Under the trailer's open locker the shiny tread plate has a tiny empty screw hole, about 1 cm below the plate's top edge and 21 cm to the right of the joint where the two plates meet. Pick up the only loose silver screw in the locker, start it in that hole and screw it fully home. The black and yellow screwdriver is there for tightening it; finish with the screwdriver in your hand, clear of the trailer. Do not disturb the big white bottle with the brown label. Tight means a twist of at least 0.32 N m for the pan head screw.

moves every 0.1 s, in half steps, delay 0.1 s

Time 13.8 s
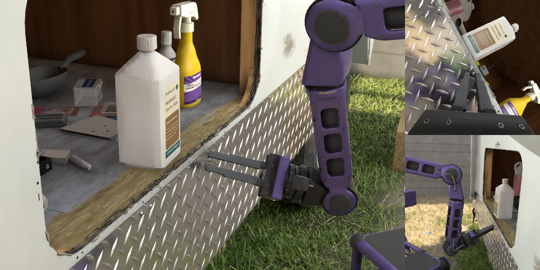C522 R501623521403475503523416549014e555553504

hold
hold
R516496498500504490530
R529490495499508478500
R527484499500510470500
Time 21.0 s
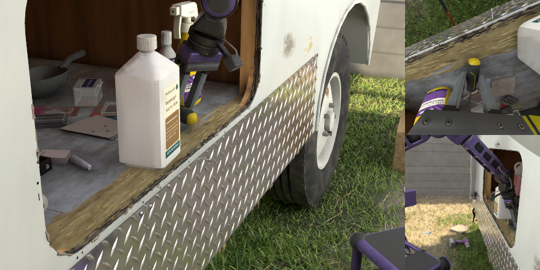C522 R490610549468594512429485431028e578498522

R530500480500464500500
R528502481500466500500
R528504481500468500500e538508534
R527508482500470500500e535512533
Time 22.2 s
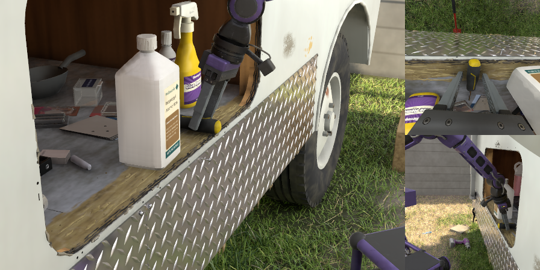C522 R498614544466594501457485411046e588500531

hold
hold
R498498501510496513504
R497496502518492524500
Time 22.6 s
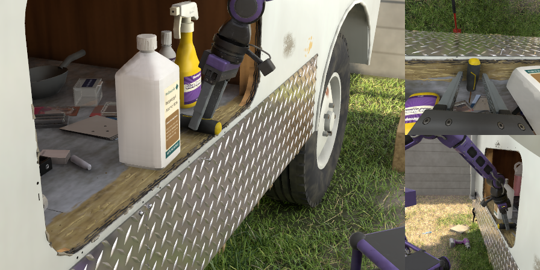C522 R498614544462593503459486410047e588499530

R497494502522492529500
R497496502522492529500
R499494498522490529500
R497492502522492529500
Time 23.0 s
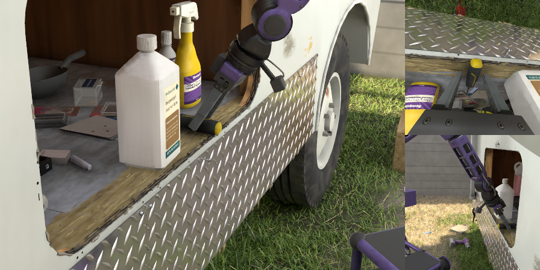C522 R497613544443581514468493406050e579489515

R493490508519496531500
R493492510515498534500
R488498511509502536500
R484500509507506535500
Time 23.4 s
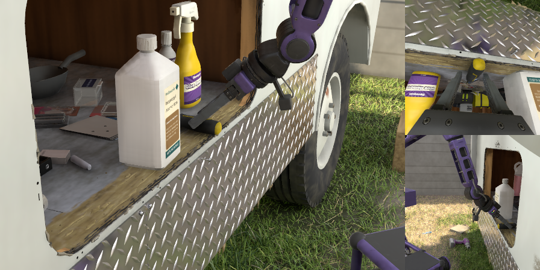C522 R496612545427565520471497404050e571490506

R484502509508508537500
R485502506509508536500
R486504508511510534500
R486502508514512535500
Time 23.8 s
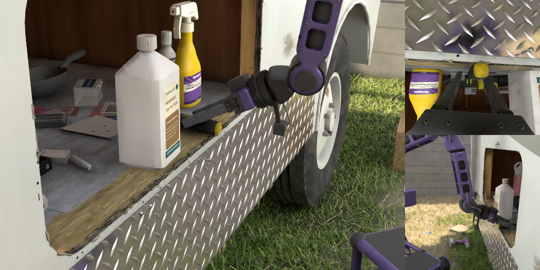C522 R492612547413539529466494406050e564503509

R488504507517512532500
R488502507519512531500
R488502507519512528500
R489502506519512526500
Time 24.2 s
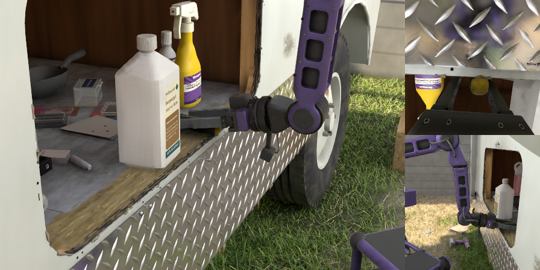C522 R489613549410514541459498409050e559518510

R494502502512508516500
R498502501506504508500
hold
hold
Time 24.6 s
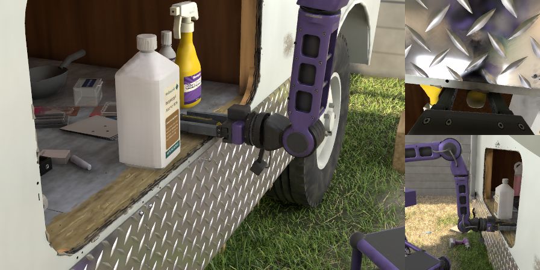C522 R488613549411504545455500411050e558524510

hold
hold
R500500500500500500460
R500500500500500500460e498502497
R500500500500500500460e498502497
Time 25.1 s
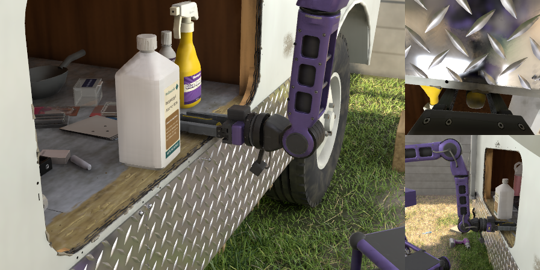C522 R488613549411504545455500411040e558524510

R500500500500500500466e499500498
Re500500500
hold
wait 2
R511488494
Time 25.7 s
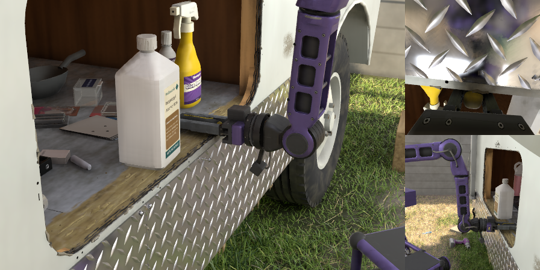C522 R488613549411504545455500411028e558524509

R522480489
R517482492
R508492497
hold
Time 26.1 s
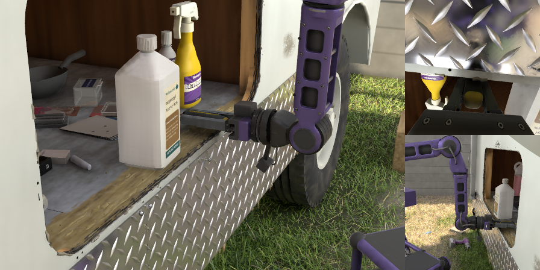C522 R491610547411504545455500411028e558521509

hold
hold
R540500480514498495500
R583500460527496489500
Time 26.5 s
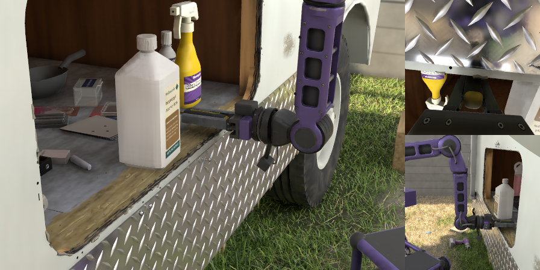C522 R493610547411503545455502410028e558521509

R598500454532496489500
R596502455532498489500e483518478
R595500453534498489500
R590500457533498490500
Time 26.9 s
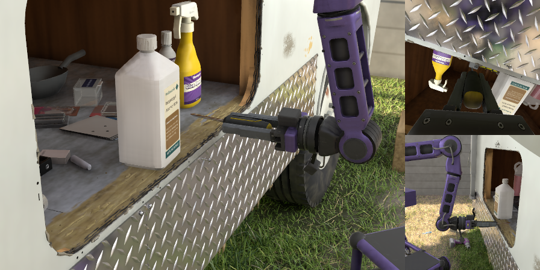C522 R516610535410502543460530414028e555523504

R563502470522498493500
R530500483512498496500
R516500488508500497500
R516502491506500498500
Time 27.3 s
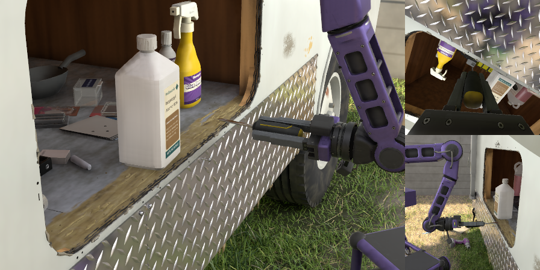C522 R526610530409501542462542417028e553527502

R517508492506500498500e504512512
R522520489505500494500e542508576
R518510487504500495500e595496642
R511488492507498500500e601494630
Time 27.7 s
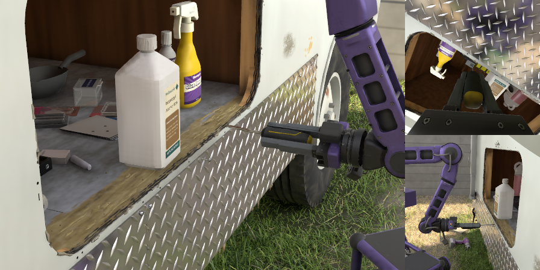C522 R529613528410503543463546419028e557529509

R510484493510496503500e558502567
R510498487512496499500e525514526
R501514472520498493500e508528511
R490526457528498487500e495542496
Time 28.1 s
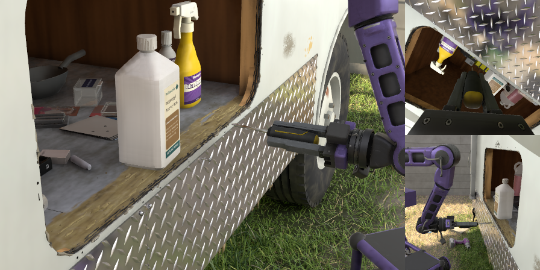C522 R531612526409500542465553423028e571530527

R480534450532500486500e486550491
R476536448534500485500
R473538448534500485500e486550485
R474532452537500482500e498546494
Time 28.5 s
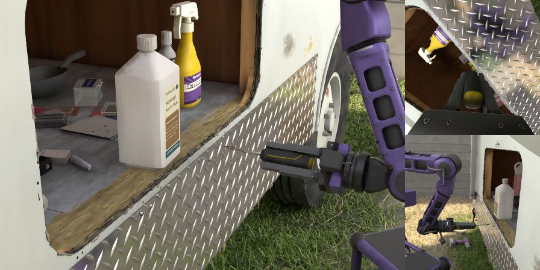C522 R526620513409500541473576441028e568543524

R484520472559500473500e500528497
R494506489582498463500e496506495
R500502500591498458500e499500498
R500500500593500457500e500498500
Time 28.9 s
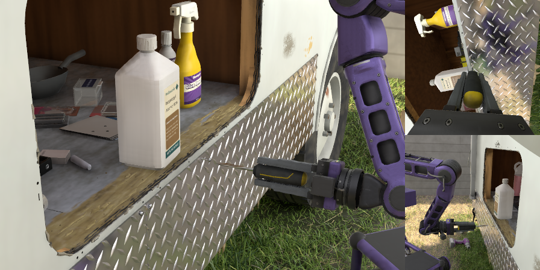C522 R524623509409500541496600491028e568546523

R500498500593500460500e500500500
R500500500588500461500e501500502
R500500500567500469500e499500498
R500500500541500481500e500500500
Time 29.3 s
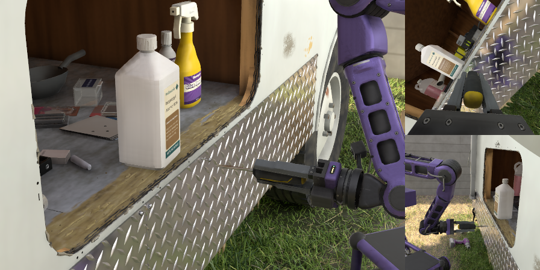C522 R524623509409500541521586547028e568546524

R500500500521500492500
R501498502508500497500
R500500500
R500500500500500500500
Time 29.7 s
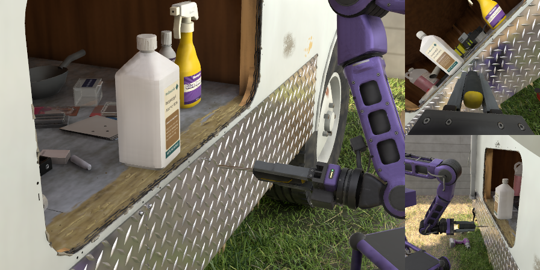C522 R524623509409500541526577558028e567546523

hold
hold
R496496511
R493492520e508484511
R493494518e507486510
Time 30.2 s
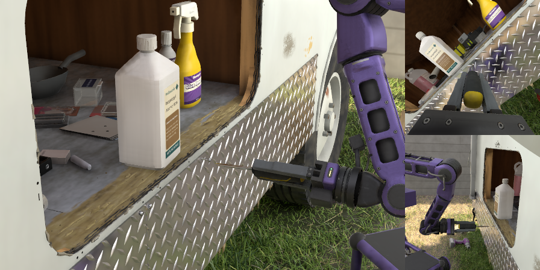C522 R523622511409500541526577558028e567545523

R493496508e502492503
R492498503e500496500
Re501498502
R495500504
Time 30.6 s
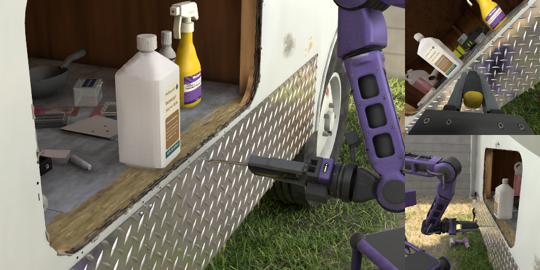C522 R522622513409500541526577558028e568543525

R494500505
R492500503
R492500503
hold
hold
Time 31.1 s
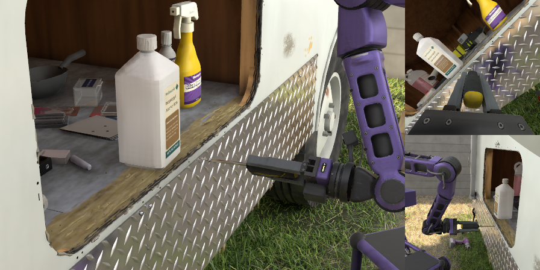C522 R521622513409500541526577558028e568543525

R490500503
hold
R488502501
R487504500
R487504500
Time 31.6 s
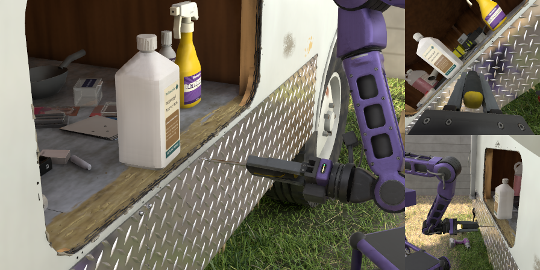C522 R521622513409500541526577558028e568544524

R487504500
R487502500
R487502500
R488500501
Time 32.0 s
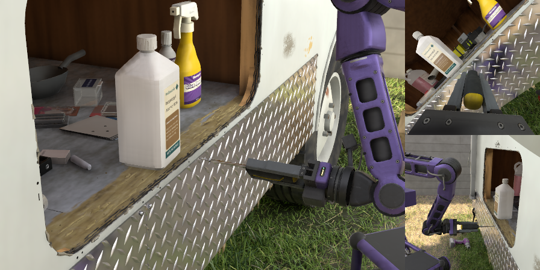C522 R521623512409500542526577558028e568545524

hold
hold
R488498504486498505500
R489498506468498514500
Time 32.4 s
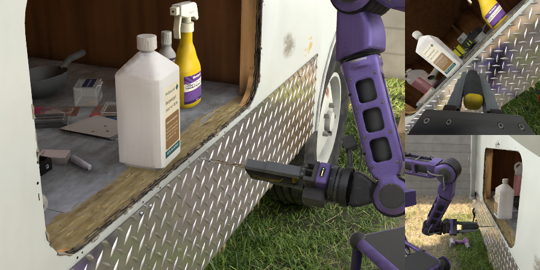C522 R521623512409500542526578557028e568545524

R489498506442500526500
R488498504418500537500e559520551
R489498506407500543500e568526554
R489496506404500542500e571530547
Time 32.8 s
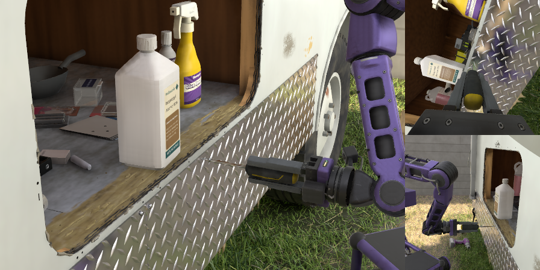C522 R521623512409500541506599513028e576548531

R489496506406502541500e571532541
R489498506406502541500
R488498507405500544500
R488498507405500544500
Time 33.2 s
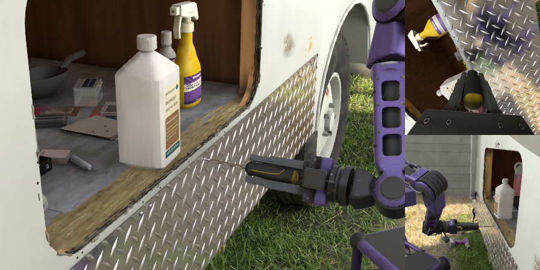C522 R521623512409500541476580446028e591555540

R488496507405500544500
R488496507405500544500
R488496507404500542500
R488496507404500542500
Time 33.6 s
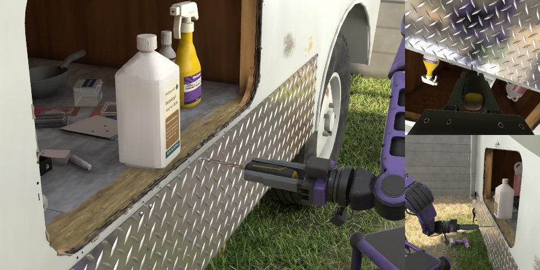C522 R521623512409500541459505409028e610566545

R488498507407500543500e548532501
R488498507407500543500e524518499
R486498508404500542500e509506498
R486498508404500542500e497498500
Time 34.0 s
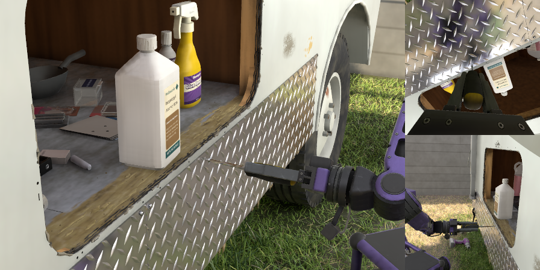C522 R521623512409500541469433432028e618571545

R487498510404502542500e488492501
R486498508404500542500e490494500
R486500508406500541500e500500500
R486500508406500541500e502504499
